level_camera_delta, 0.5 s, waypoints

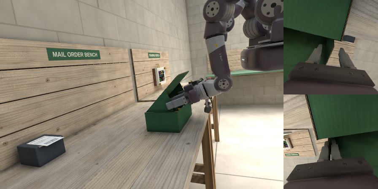R 201 176 1010, -78 23 58, -60 0 -80, 11. L 104 170 774, -91 30 28, -27 6 -96, 55. Base. Camera 301, -2 15 99, 99 13 0

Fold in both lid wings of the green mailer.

R500501500500501499499 L531470470525536454500 B500500500
